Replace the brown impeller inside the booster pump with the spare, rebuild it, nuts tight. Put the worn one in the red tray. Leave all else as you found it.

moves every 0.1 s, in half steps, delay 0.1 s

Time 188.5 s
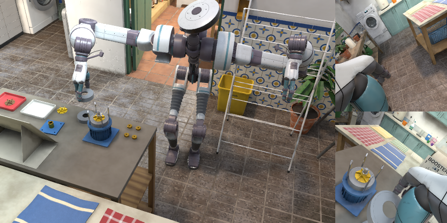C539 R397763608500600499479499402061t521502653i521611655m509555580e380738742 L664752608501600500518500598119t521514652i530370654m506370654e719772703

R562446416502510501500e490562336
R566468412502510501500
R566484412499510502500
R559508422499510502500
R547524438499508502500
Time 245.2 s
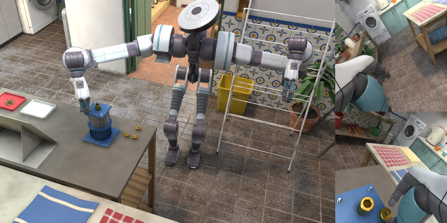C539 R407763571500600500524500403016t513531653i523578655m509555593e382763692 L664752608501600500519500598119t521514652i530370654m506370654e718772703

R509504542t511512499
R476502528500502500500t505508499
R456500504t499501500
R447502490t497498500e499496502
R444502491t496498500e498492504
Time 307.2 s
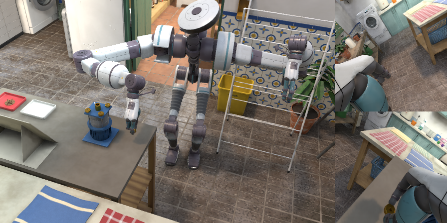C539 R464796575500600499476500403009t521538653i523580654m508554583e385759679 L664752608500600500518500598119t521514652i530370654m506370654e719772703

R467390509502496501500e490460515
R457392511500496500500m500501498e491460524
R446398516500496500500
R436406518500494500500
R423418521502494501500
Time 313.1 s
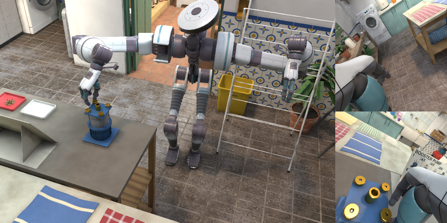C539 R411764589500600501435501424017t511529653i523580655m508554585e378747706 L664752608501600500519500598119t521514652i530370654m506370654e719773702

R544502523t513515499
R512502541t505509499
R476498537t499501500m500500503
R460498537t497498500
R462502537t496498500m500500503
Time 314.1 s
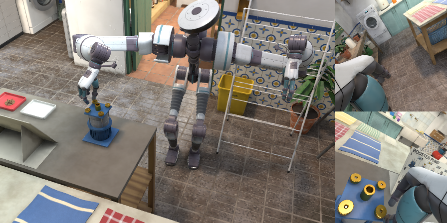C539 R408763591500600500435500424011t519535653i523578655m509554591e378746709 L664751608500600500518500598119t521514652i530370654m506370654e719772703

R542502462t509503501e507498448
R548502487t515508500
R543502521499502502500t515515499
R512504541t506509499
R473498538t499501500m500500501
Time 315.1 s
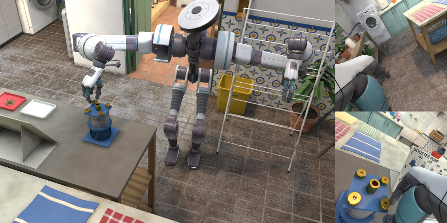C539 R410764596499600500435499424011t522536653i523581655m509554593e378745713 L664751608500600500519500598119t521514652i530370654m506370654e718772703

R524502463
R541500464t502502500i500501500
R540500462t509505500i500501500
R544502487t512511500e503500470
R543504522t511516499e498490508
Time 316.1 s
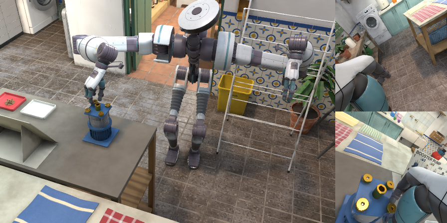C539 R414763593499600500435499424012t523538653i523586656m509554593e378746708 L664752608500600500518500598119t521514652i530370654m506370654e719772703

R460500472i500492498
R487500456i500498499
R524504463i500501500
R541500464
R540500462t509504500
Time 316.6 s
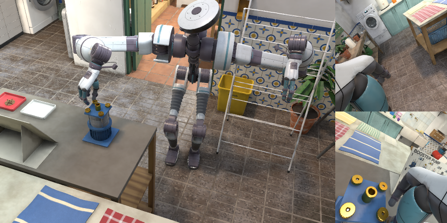C539 R409764590500600501435500424013t514533653i523579654m509554593e378746708 L664752608501600500519500598119t521514652i530370654m506370654e719772703

R544502487t513509500
R543504522t511515499
R512502541t504508499
R476496537t499501500
R460498537t497498500
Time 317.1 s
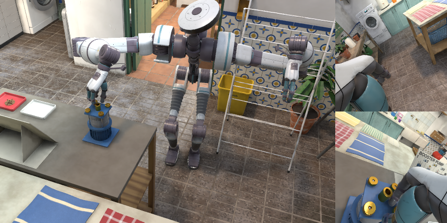C539 R418764590499600500435500424009t525538653i523580655m509554593e378747703 L664752608500600500518500598119t521514652i530370654m506370654e719772703

R462502537
R460500510i500492499
R460498472i500492499e501496489
R487500456t499500500i500498499
R522502462i500501500
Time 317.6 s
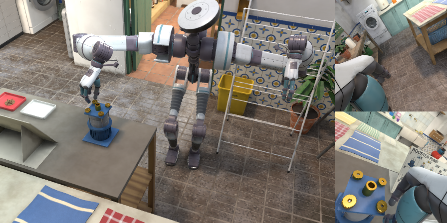C539 R408763593500600500435500424010t522536653i523579655m509554593e378746711 L664751609500600499518501598119t521514652i530370654m506370654e719772703

R541502464
R542502462t509504500
R545504488t514509500
R546504520t513514499
R531502532t505508499
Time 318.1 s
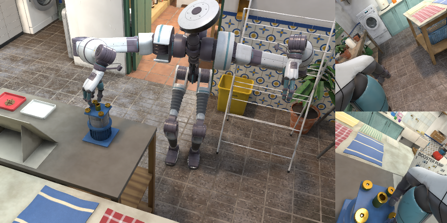C539 R416763586500600500435500424015t520531654i523580655m509554593e379747701 L664752608500600500518500598119t521514652i530370654m506370654e719772703

Rt499501500
Rt497498500
Rt497498500
hold
Rt499499500
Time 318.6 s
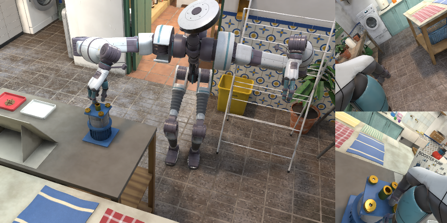C539 R420764590500600500435500424010t523537653i523580655m509554593e378747703 L664752608500600500518500598119t521514652i530370654m506370654e719772703

R496500503t499500500i500499500
R480500508
R462500515
R457500530
R459500540i499497499
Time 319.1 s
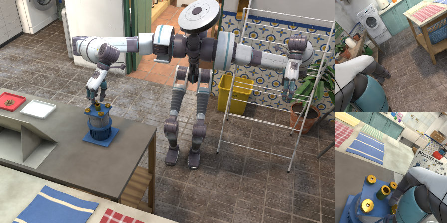C539 R417764591500600500435500424011t521536653i524582656m509554593e378747705 L665752608500600500518500598119t521514652i530370654m506370654e719772703

R457500515i500493498
R460498477i500492498
R489500457i500498500
R526502464i500501500e504500455
R541500464e504500449
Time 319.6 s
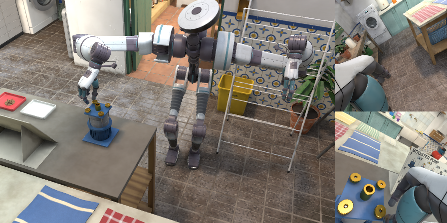C539 R408763591500600500435500424010t519536653i523578654m509554593e378747709 L664752608500600500518500598119t521514652i530370654m506370654e719772703

R542500462t509504500i500501500e506500445
R544504486t513509500e505502467
R542508520t514514499e500498504
R509504537t506508499
R473496538t499501500
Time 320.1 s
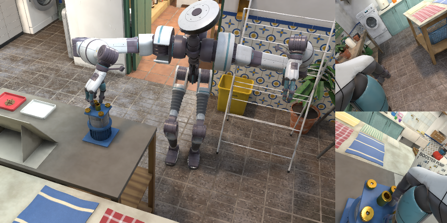C539 R418764587500600501435500424009t523537653i523579655m509554593e379747701 L664752607500600500518500598119t521514652i530370654m506370654e719773703

R460498538t496498500
R462500537
R462502511i500492499
R461500475i500492499
R489500457i500497500
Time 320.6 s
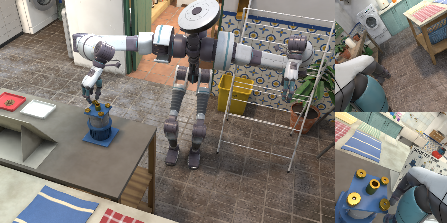C539 R410764595500600500435500424010t522537653i523580655m509554593e377746713 L664752608500600500519500598119t521514652i530370654m506370654e719772703

R524502463i500501500
R541500464
R542500462t509503501
R546502486t512507500
R547508518t515512500e498496504
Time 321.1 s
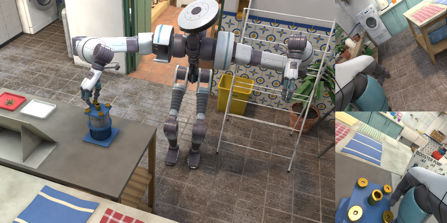C539 R413763588500600500435500424018t508528653i523579655m509554593e378747703 L664751609501600499519501598119t521514652i530370654m506370654e719772703

R512508535t511510499e495492533
R474498536t502501500e495492548
R460496538t499498500
R460500538t496497500
R459502511i500493499
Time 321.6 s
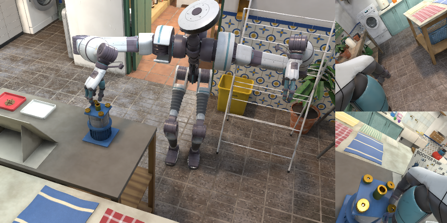C539 R415763592499600500435499424011t524539653i523585656m509554593e378746708 L664751608500600500518500598119t521514652i530370654m506370654e719772703

R461498475i500492499
R491500458i500497499
R526502464i500500499
R541502464t502501500i500502500
R540502462t509502501
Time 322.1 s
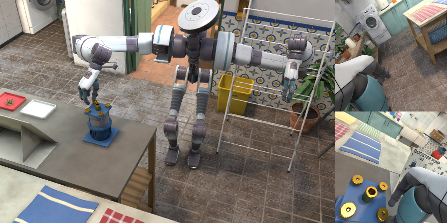C539 R409763590500600500435500424010t513535652i524577654m509554593e378746708 L664752608501600500519500598119t521514652i530370654m506370654e719772703

R546506486t512504501
R547512518t514508500
R514514536t513504500
R474500536t504500500
R460496538t499498500
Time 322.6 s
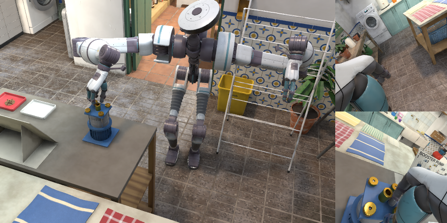C539 R418764589499600500435500424008t523539653i523580655m509554593e378747703 L664752607500600500518500598119t521514652i530370654m506370654e719772703

R461498539i499496499
R459500511t497499500i500492499
R461498475i500492499e500494496
R489500457i500498500
R524502467i500501500
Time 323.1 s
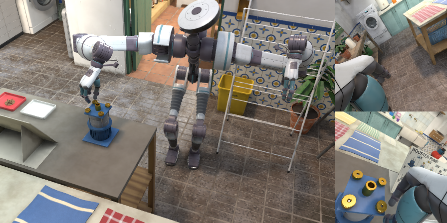C539 R408764594500600500435500424009t522537653i523578655m509554593e378746712 L664751609500600499518500598119t521514652i530370654m506370654e719772703

R536504490
R530504503t509502501
R518506504t511502501
Rt511504501
hold
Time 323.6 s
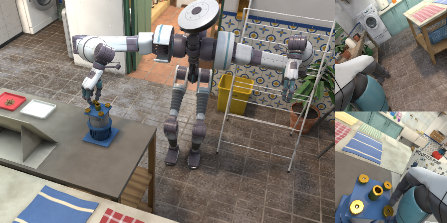C539 R413764591500600500435500424012t519534654i523579655m509554593e378746707 L664752608500600500518500598119t521514652i530370654m506370654e719772703

Rt506505499
Rt504506499
Rt499505499i500497500
Rt497504499i500495500
Ri500499500
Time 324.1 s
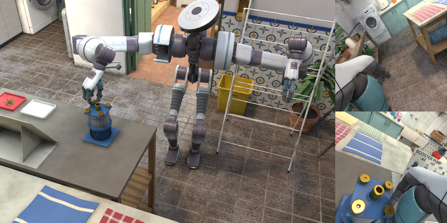C539 R413764591500600500435500424012t523534654i523578655m509554593e378746707 L664752608500600500518500598119t521514652i530370654m506370654e719772703

Rt500511497i501494498m500500498
Rt502518495i502488496m500499496
Rt503522494i503484495
R498500499500510500500m500500496
R499500497500528500500t502521494m500500496
R499500497500542500500m500500496
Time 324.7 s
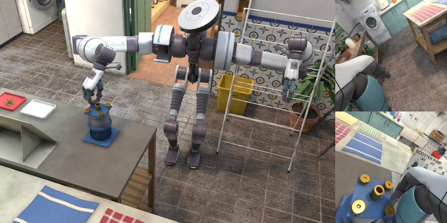C539 R413764591500600500433500426010t522535654i524577655m509553589e378746706 L664752608500600500518500598119t521514652i530370654m506370654e719772703

R499500497500548500500t503521494m500500496
R498498499500538500500
R498498499502522501500t507521495m500500496
Rt509521495i501485495m500500496
hold
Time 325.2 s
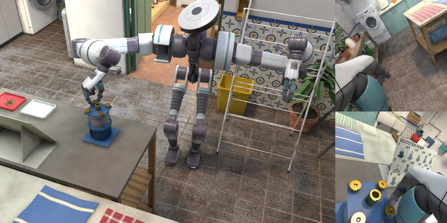C539 R413764591500600500414500449010t519535653i525577655m509554583e379747697 L664752608500600500518500598119t521514652i530370654m506370654e719772703

Rm500501498
Rt506516496i502489497
Rt502505499i501496499m500500501
Rt499500500i500501500
Rt500499500
Ri500501500
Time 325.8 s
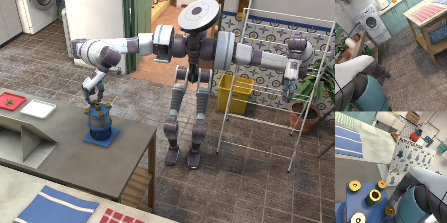C539 R413764591500600500414500450012t519533654i524578655m509554581e379747697 L664752608500600500518500598119t521514652i530370654m506370654e719772703

Rt501500500i500501500
Rt501498500i500503500
Rt501495499i499507500m500500503
Rt502493499i499508500m500500507
Rt502496499i499506500m500500508
R500496500t501502500i499501500m500500508
R500478500500498500500t500501500i499502500
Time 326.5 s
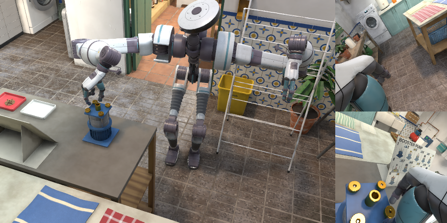C539 R413764591500600500414500450023t521526653i523586655m509554587e379747696 L664752608500600500518500598119t521514652i530370654m506370654e719772703

R499458502500494500500t500497500i499505500
R499444511500484500500t500492500i499509500m500501502
R498440523500476500500t500489500i499511500e494478531
R496444536500468500500t500488500i499511500
R495452544500464500500i500508500
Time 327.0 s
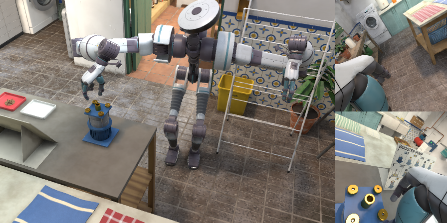C539 R413754592500600501419500442033t521522653i522595655m509554593e379745698 L664752608500600500518500598119t521514652i530370654m506370654e719772703

R494460550500464500500
R491468556498464499500
R491472560499464497500
R490476564501464498500
R491478566501466498500
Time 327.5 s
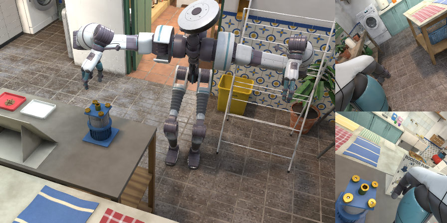C539 R411744605499600500441499420045t521513653i522603655m509555593e377742716 L664752608500600500518500598119t521514652i530370654m506370654e719772703

R491484566501468498500
R492488563501472498500
R491492556501478498500
R493496543499484497500
R495500529501490498500
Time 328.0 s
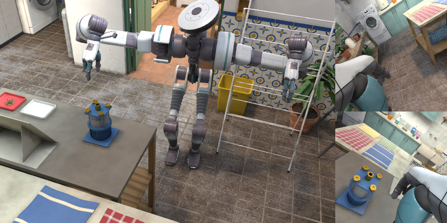C539 R409740621499600500463500407045t521513653i522603655m509555593e379742737 L664752608500600500518500598119t521514652i530370654m506370654e719772703

R498502514
hold
hold
hold
hold
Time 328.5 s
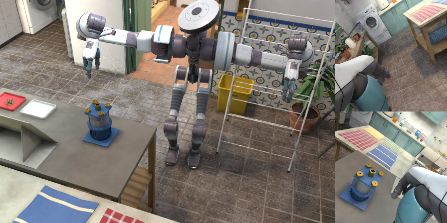C539 R409740625500600500467500405045t521513653i522603655m509555593e380741742 L664752608500600500518500598119t521514652i530370654m506370654e719772703

hold
hold
hold
hold
hold
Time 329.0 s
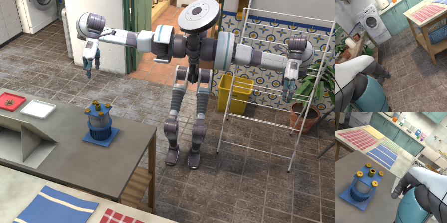C539 R409740625500600500467500405045t521513653i522603655m509555593e380741742 L664752608500600500518500598119t521514652i530370654m506370654e719772703

hold
hold
